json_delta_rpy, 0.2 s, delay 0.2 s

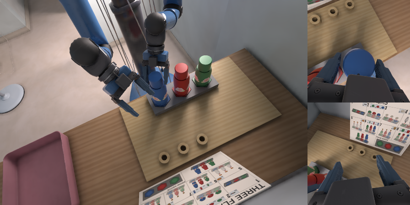R 567 -151 360, 60 37 -71, 53 -85 0, 80. L 424 -56 234, 39 -31 -87, -62 -79 0, 80. Base. Camera 824 -145 829, -45 5 -89, 40 90 -15

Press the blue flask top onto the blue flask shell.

{"left": {"position": {"x": 0.1, "y": 0.3, "z": 27.1}, "rotation": {"roll": -0.3, "pitch": 0.0, "yaw": 0.0}}}
